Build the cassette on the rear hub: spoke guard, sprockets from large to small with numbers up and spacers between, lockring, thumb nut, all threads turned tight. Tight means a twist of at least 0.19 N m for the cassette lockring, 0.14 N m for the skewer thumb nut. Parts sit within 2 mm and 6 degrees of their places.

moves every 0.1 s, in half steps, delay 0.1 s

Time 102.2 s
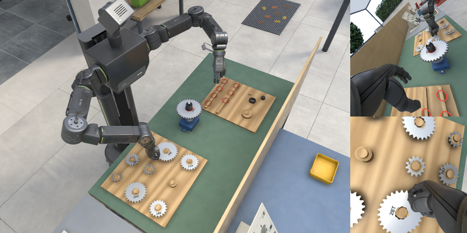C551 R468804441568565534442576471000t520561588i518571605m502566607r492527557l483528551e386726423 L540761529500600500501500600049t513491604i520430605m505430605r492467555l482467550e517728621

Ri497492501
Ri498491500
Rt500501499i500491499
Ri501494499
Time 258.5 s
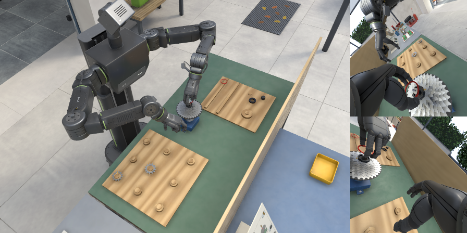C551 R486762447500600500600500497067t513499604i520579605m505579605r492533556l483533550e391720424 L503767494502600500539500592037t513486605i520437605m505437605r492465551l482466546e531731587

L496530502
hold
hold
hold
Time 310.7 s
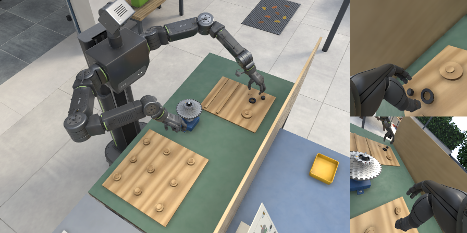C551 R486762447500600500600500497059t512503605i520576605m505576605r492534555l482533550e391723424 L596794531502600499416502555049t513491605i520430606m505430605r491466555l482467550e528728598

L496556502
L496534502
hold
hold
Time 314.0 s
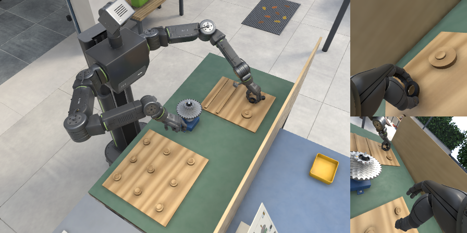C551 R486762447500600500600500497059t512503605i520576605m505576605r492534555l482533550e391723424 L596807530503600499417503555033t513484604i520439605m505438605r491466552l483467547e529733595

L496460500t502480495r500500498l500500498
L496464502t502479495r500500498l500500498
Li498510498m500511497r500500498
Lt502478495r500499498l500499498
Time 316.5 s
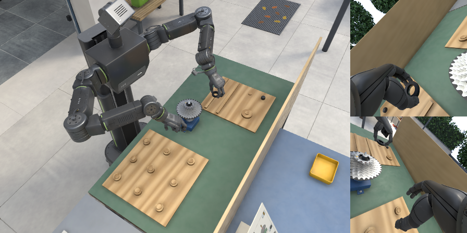C551 R486762447500600500600500497059t512503605i520576605m505576605r492534555l482533550e391723424 L532766506503600499435503576033t513484604i520439605m505438605r492465547l482465543e526716599

L385448459500512500500e501450438
L388464460501510502500e501450434
L394484464
L402502466
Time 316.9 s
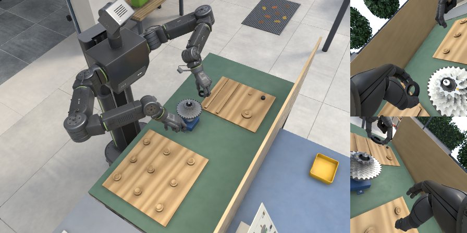C551 R486761447500600500600500497059t512503605i520576605m505576605r492534555l482533550e391723424 L516760500503600498439503580033t513484604i520439605m505438605r492465547l482465543e526709589

L420516473
L440526480498502501500
L462532489
L479534495
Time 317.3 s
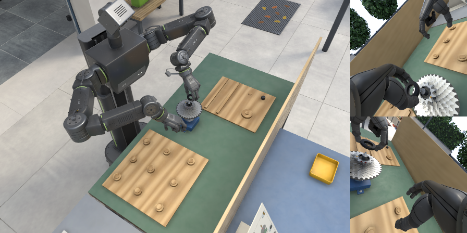C551 R486762447500600500600500497059t512503605i520576605m505576605r492534555l482533550e391723424 L504762495502600499440503580033t513484604i520439605m505438605r492465547l482465543e527707580

L491524500
L496514502
hold
hold
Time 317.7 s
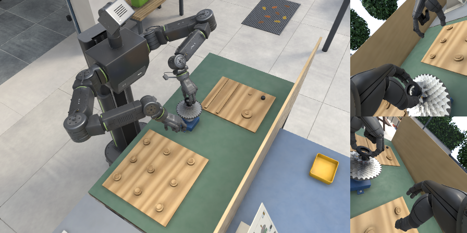C551 R486762447500600500600500497059t512503605i520576605m505576605r492534555l482533550e391723424 L503766495502600498441503580033t513484604i520439605m505438605r492465547l482465543e527709578

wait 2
Lt501478494r500499499
hold
L501498502
hold
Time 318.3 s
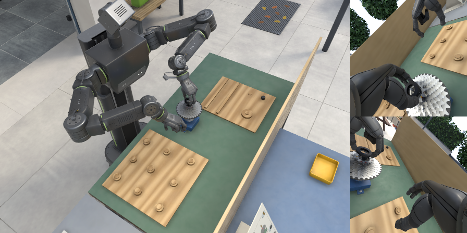C551 R486762447500600500600500497059t512503605i520576605m505576605r492534555l482533550e391723424 L503767495502600498441503580033t513484604i520439605m505438605r492464547l482465543e527709578

hold
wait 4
L498506501
L500512500
L500516500
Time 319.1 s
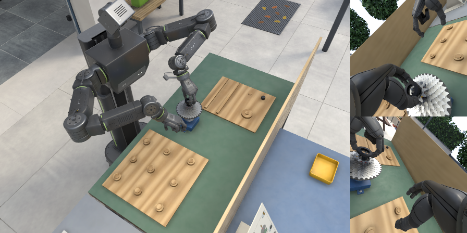C551 R486762447500600500600500497059t512503605i520576605m505576605r492534555l482533550e391723424 L503767495502600498441503580033t513484604i520439605m505438605r492464547l482465543e528709578

L500516500
L498514501
L498512501500506500500
L498508501501544502500e502510533
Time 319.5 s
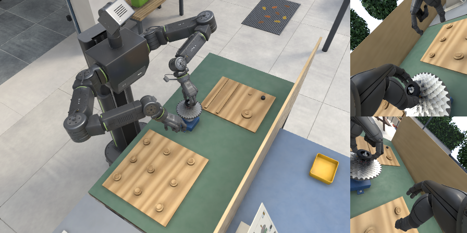C551 R486762447500600500600500497059t512503605i520576605m505576605r492534555l482533550e391723424 L503770494502600498441503581033t513484604i520439605m505438605r492464547l482465543e528711578

L499504503501586502500e500514564
L498500505501620502500
L500500504498634501500
L499498503496638502500t501480495i499512497m500514496
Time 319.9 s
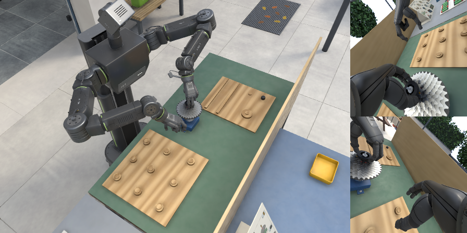C551 R486762447500600500600500497059t512503605i520576605m505576605r492534555l482533550e391723424 L503771495500600501491499600033t512482604i520438605m505437605r492464547l482465543e528713587

L501498502495638503500
L500498500495640503500
L500498500496642505500
L500498500497646504500e512544412
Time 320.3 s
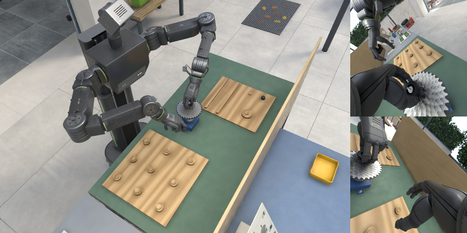C551 R486761447500600500600500497059t512503605i520576605m505576605r492534555l482533550e391723424 L504771495500600500568500573033t513483604i520438605m504438605r492464547l482465543e530720585

L498498501498646505500
L498498501498614505500
L496498502498570505500
L496498502
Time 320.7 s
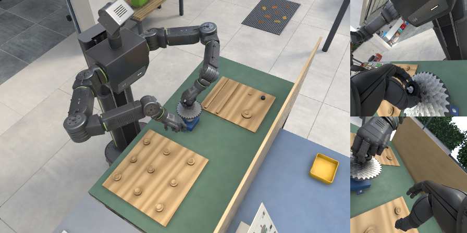C551 R486762447500600500600500497059t512503605i520576605m505576605r492534555l482533550e391723424 L504771494498600500596502526033t514484604i520439605m504438605r492464547l482465543e531725572

hold
Li499511498m501511496
hold
Lt499481495i499509498m500509497
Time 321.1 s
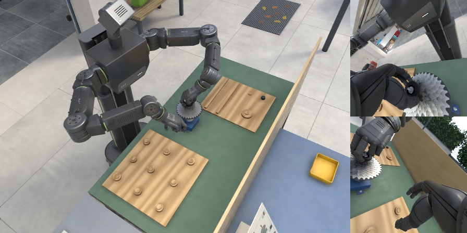C551 R486762447500600500600500497059t512503605i520576605m505576605r492534555l482533550e391723424 L503770494497600499598503521033t513484604i520439605m505439605r492464547l482465543e531725571

Lt500492499i499504499m500504499
Lt501500500i500499500m499500500
Lt500501500i500498500m500499500
Lt500501500i500498500m500498500
Lt500501500i500498500m500498500
Lt500504500i500496500m500496500
Lt500505500i500494500m500494500r500501501l501502502
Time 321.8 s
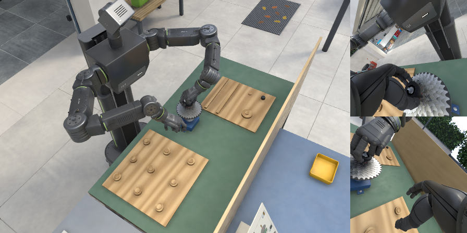C551 R486762447500600500600500497059t512503605i520576605m505576605r492534555l482533550e391723424 L503770494497600500598503521039t513487605i520436605m505436605r492464547l482465543e531725570

Lr500502505l500502505
Lt499501500m501497500r500501504l500501503
L498500501500498500500r500501503l500500502
L498500501499464498500r500501504l500500501e501490527
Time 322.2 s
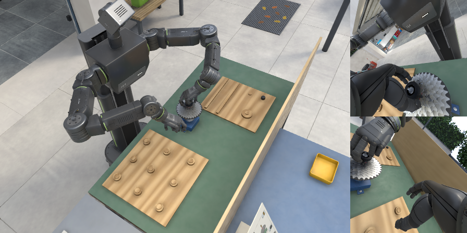C551 R486762447500600500600500497059t512503605i520576605m505576605r492534555l482533550e391723424 L503770494497600500598503521048t513491605i520431605m505430605r492465551l482467546e531725570

L499500503501422497500
L499498503499384498500r500500503l500500501
L498498505498366501500l501500501e492464591
L497496504496360502500l501500501
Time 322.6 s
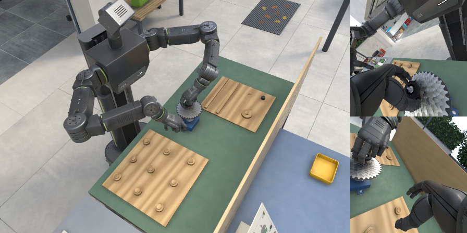C551 R486762447500600500600500497059t512503605i520576605m505576605r492534555l482533550e391723424 L504771494500600500581500559048t512491605i520431605m506430605r492466555l482467548e530722581

L496496502496360502500l500500501
L494496501496362502500l500500502
L493496499496366500500
L493494499493366499500
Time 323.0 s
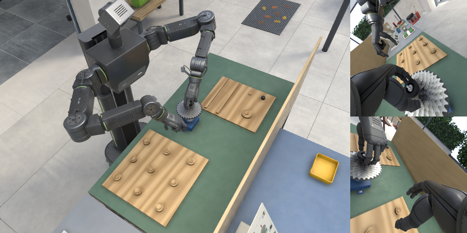C551 R486761447500600500600500497059t512503605i520576605m505576605r492534555l482533550e391723424 L504771495500600501518499598048t512491605i520431605m506430605r492466555l482467549e528713588

L496494497492362498500e493462436
L498494496494356497500m499501500e488450402
L498496496494354497500e464412369
L498496496495354496500m500501500e431380349
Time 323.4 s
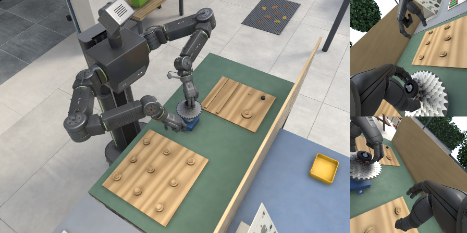C551 R486762447500600500600500497059t512503605i520576605m505576605r492534555l482533550e391723424 L503771495500600500446500584048t512491605i520431605m505430605r492466555l482467550e526706576

L499496498499354494500e394360339
L500494500501352493500e365364341
L502494504501352493500e348386352
L502494504501350493500e352418368
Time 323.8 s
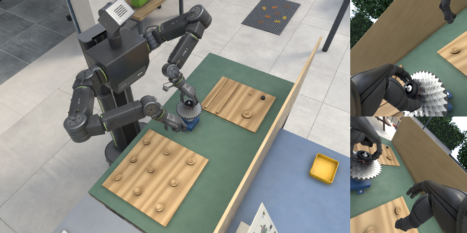C551 R486762447500600500600500497059t512503605i520576605m505576605r492534555l482533550e391723424 L503771494500600500402500521048t512491605i520431605m505430605r492466555l482467550e509685552

L502494504501352493500e373456386
L500494500500376496500e403482411
L497496499501420497500
hold
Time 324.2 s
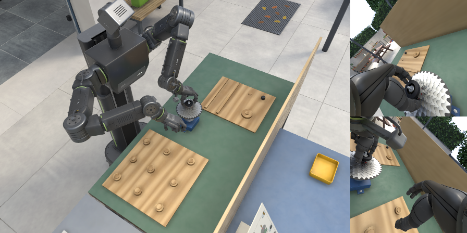C551 R486762447500600500600500497059t512503605i520576605m505576605r492534555l482533550e391723424 L503771494502600501414502449048t512491605i520431605m505431605r492466555l482467550e492679538

L499498503500484500500
hold
hold
L499498503
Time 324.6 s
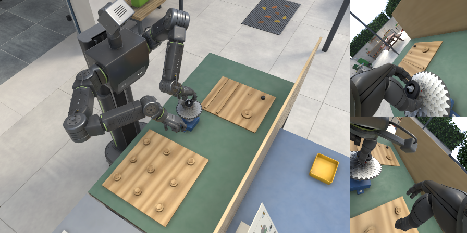C551 R486762447500600500600500497059t512503605i520576605m505576605r492534555l482533550e391723424 L503770494502600502420503440048t512491605i520431605m505431605r492466555l482467550e491679537

hold
Lt500495500i499505500m500505500
hold
L500498504498524501500t500495500i500505500m500505500
L500498504498566501500t500496500i500505500m500505500
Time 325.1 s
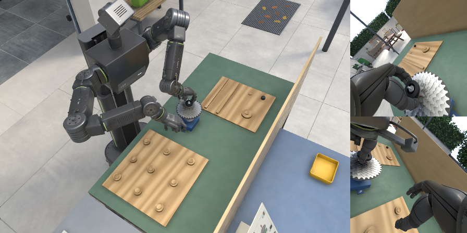C551 R486762447500600500600500497059t512503605i520576605m505576605r492534555l482533550e391723424 L503770494502600502419503442039t513487605i520435605m505435605r492466555l482467550e491679537

L499498503500606500500t500496500m500505500e528482557
L497498504500630500500t500499500i500499500m500501500e564498581
L497498504500640500500t500494499i500501500m500502499
L496498502498644501500t500490498i500504499m500504498r500500498l500500498e603532617
